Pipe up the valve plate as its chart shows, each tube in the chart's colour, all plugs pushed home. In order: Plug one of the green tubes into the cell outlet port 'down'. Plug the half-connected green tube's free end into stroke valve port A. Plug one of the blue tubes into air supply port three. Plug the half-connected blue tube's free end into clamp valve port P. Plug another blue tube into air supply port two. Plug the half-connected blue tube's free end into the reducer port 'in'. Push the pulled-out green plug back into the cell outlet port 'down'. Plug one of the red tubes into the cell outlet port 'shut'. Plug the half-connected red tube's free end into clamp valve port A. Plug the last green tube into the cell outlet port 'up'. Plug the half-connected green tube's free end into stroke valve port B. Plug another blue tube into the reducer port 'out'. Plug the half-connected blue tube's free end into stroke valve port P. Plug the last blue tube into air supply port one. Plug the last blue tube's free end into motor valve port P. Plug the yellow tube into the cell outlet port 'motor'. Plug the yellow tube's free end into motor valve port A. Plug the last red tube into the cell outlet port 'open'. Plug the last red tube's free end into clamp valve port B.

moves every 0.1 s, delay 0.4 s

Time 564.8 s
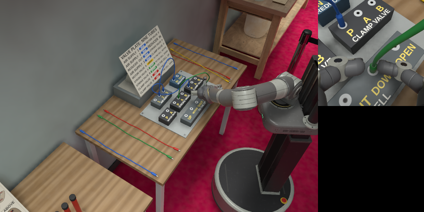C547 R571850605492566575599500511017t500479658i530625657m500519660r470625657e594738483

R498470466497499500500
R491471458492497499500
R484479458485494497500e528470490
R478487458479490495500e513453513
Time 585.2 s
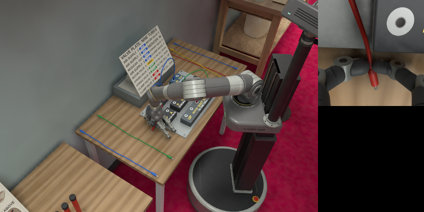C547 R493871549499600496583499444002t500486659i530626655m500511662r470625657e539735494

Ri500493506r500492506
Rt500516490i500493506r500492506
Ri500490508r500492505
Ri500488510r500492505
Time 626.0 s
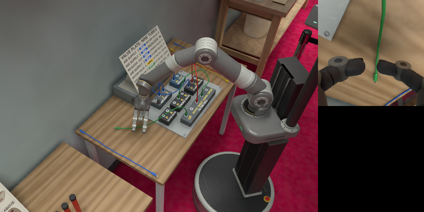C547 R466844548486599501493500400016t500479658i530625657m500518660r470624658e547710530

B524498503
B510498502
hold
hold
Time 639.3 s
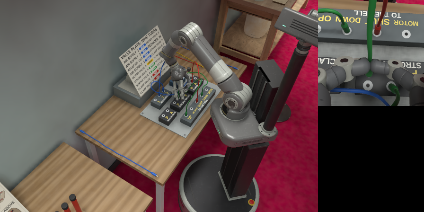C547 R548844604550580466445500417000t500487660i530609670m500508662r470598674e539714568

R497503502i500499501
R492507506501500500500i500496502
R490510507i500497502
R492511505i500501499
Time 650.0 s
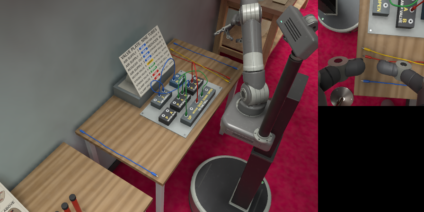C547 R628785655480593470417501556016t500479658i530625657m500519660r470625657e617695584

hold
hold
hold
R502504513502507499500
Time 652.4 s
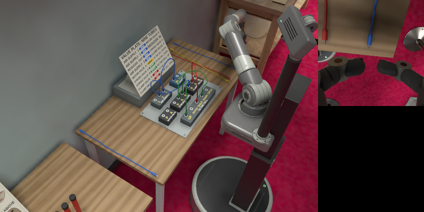C547 R641840693511599492554501584016t500479658i530625657m500519660r470625657e599741612

hold
hold
hold
R500513499499501496500
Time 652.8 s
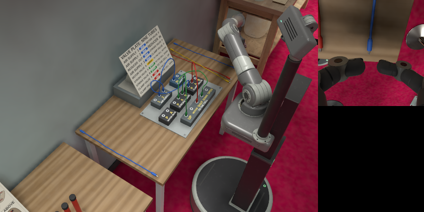C547 R641844693511599493554500584016t500479658i530625657m500519660r470625657e598742612

R501528498497501491500
R500539498496502487500
R500542498496503486500
R500540498496502488500
R500535499498501491500e495539502
R500526500e497527501
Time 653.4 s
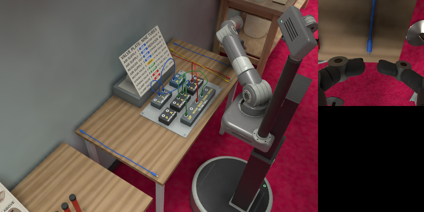C547 R642852693520597489556498583016t500479658i530625657m500519660r470625657e595752614

R500516500500500499500e499513501
R500507500
hold
hold
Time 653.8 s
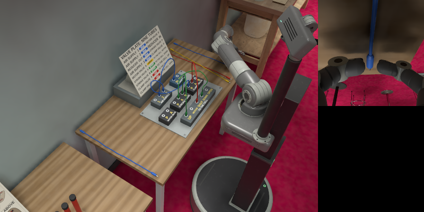C547 R642869692535592484557493582016t500479658i530625657m500519660r470625657e593769615

Rt500504501m500496500
hold
Rt500504501m500495500
Rt500503501m500495500
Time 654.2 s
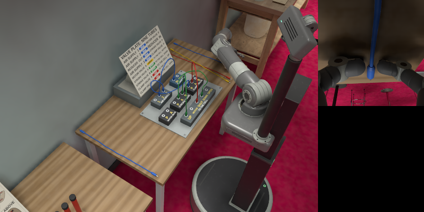C547 R642871692535592484558493581016t500480657i530625657m500519660r470625657e593770615

Rt500503501m500495500
Rm500495500
Rt500503501m500495500
Rt500503501m500495500
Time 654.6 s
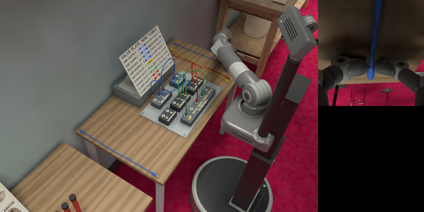C547 R642871692535592484557493582007t500484657i530625657m500514660r470625657e593770615

Rt500503501m500495500
Rt500504501m500494500
Rt500499500m500498499
Rt500507496i500497503m500488492r500497503
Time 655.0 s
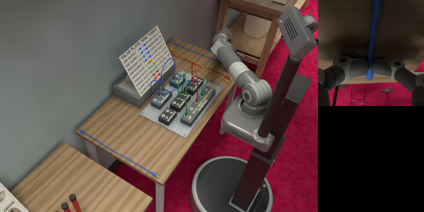C547 R642871692535592484557493582000t500486657i530625657m500509660r470625657e593770615

Rt500514491i500493506m500478484r500493506
Rt500519488i500493506m500471478r500493506
Ri500492506r500492506
Ri500492506m500472479r500492506
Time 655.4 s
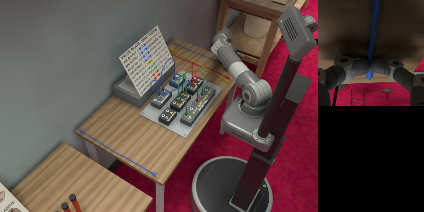C547 R642871692535592484557493582000t500486658i530625657m500508661r470624657e593770615

Ri500492506r500492506
Ri500492505r500492505
R501500500i500492505r500492505
R502487500i500492505r500492505
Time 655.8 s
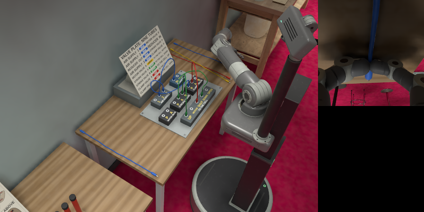C547 R642871692535592484557493582000t500487658i530615665m500507660r470615664e593770615

R502469499i500492505r500492505
R503451498503500503500t500517489i500493504m500474481r500492504
R504441498505500508500t500515490m500476483
R507436498507500512500t500517489m500474481r500496502
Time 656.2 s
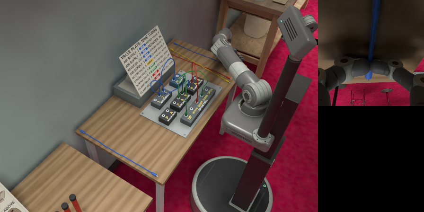C547 R642869692535592484557493582000t500487658i530606671m500508661r470606671e593768615

R510436497508500514500t500518487i500498501m500471478r500496502e511439486
R510437496509500515500
R509437497510500515500
R510437497510500516500i500499500
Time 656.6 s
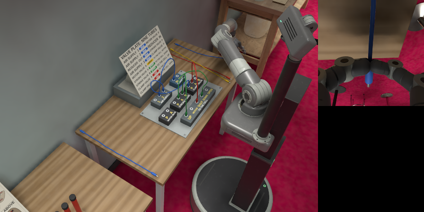C547 R644845692525596491558492581000t500487658i530599675m500508661r470598675e592745611

R511437496509500516500
R510437496509501515500i500499500
R509437497509501515500i500497501
R508437497509500515500e526471479
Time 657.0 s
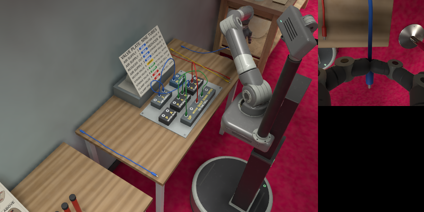C547 R647817691502600507559493580000t500487658i530598675m500508661r470595677e601719602

R506438497509501514500
R495441495509501513500
R481446491508500513500
R464460488507501512500
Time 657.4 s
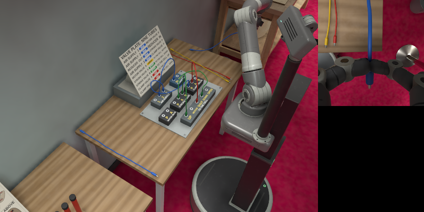C547 R651788689480596522561494579000t500487658i530595676m500508661r470595677e613703592

R449477487507501511500
R441493487507501510500t500516490i500498501m500475482r500498500
R439502487506501509500t500512492i500495502m500480486r500496501
R439507486505501508500t500509494m500484490r500496501
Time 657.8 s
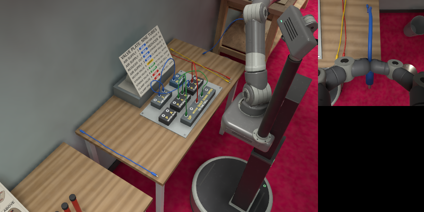C547 R643765686463586535563496578000t500487658i530595676m500508661r470595677e617691579

R439509486504501508500i500499500r500499500
R439508486504501507500t500510494i500502499m500483489r500501500
R440508487504501505500t500512492i500503499m500480486r500503499
R439508487503501504500t500514492i500503499m500478485
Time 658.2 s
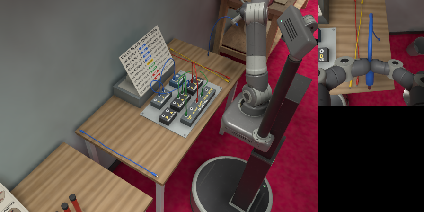C547 R616765681453577543565497576000t500487659i530591678m500508662r470591677e612683563

R439508487502501504500t500514491i500503499m500478484r500503499e491496483
R439507487502501504500i500504498m500477484r500504498
R438508486502501503500i500502499m500478485r500502499
R439508486501501502500t500511494i500499500m500483489r500499500
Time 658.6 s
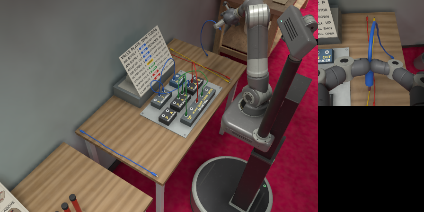C547 R588768675448570548566498575000t500487659i530593677m500508662r470593677e610679553

R439508487t500512492m500480486
R440513488500501501500t500514491m500477484
R442519488t500516489m500475481
R449530489501501501500t500517489m500473480
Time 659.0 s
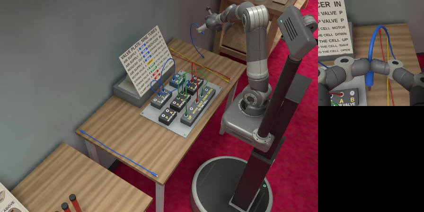C547 R561772669445567551568500574000t500487659i530596676m500508662r470596676e606679548

R457541491t500517488i500501500m500473479r500501500
R470552494t500518488i500502499m500472479r500502500e465519516
R482559496m500471478e460524518
R492562498t500518487i500501500m500471477e459529519
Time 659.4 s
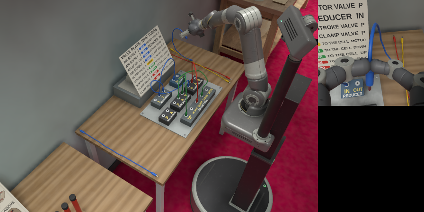C547 R535781664445566551569500573000t500487659i530594676m500508662r470594676e596682549

R499563500t500519487m500470477r500499500
R501563501i500499501
R502562502
R502557502t500518488m500471478
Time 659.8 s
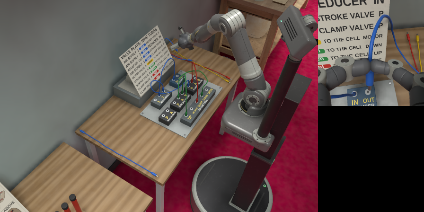C547 R526806662446566551569500573000t500488659i530596675m500508662r470596676e579692557

R502548501t500516489i500501499m500474481r500501499
R502536500t500513491i500503498m500477484r500503499
R501525500t500511493i500505497m500481487r500505498
R501513501t500509494i500507497m500484490r500507497
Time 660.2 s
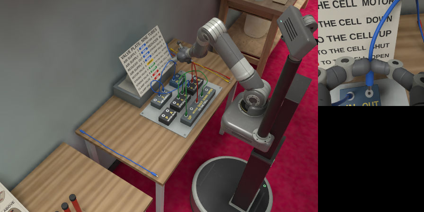C547 R525833662445566551569500573000t500488659i530595676m500508662r470595676e563709565

Rt500509495i500505498m500485491r500504498
Rt500509494i500501500m500484490r500501499
Rt500510494i500496502m500483489r500497501
Rr500496502
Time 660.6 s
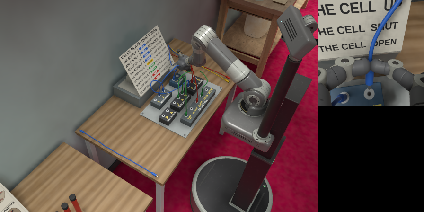C547 R526844663445566552569500573000t500487659i530600674m500508662r470600674e557719569

Ri500496502r500496502
Ri500496502r500496502
hold
R501501499i500497501
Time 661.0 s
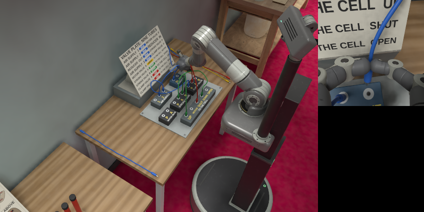C547 R526844663445566552569500573000t500487659i530599674m500508662r470599674e557719569

R504505498
R507510497
R508512497
R506512497
R503511497t500512492m500480486
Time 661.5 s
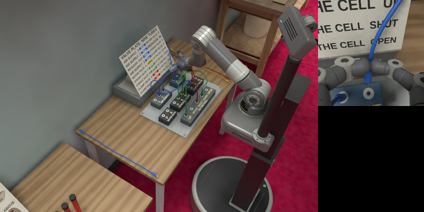C547 R527845662445566552569500573000t500487659i530595676m500508662r470595676e557720569

R501510498t500514491m500478484
R501509499t500515490m500475482
R502509497t500513491i500502499m500479485r500501500
R505506494t500511493i500505498m500482488r500505498
